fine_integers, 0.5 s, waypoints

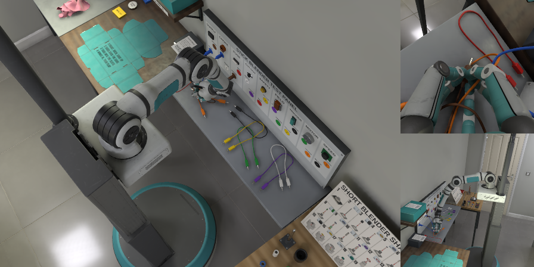R 555 256 23, -12 67 -73, 97 -7 -21, 9, tips 0 -13 143, 8 -4 142, 5 8 142, -5 15 145, -11 -9 145. Base. Camera -69 -649 1692, 25 38 -89, 75 -66 -7
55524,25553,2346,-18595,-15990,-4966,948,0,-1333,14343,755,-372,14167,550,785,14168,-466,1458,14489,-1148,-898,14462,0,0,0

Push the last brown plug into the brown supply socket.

55443,25526,2359,-18593,-15992,-4966,4543,0,-2961,14657,2800,-888,14681,1701,2378,14656,-1884,2576,14693,-3187,-915,14674,5,14,-1
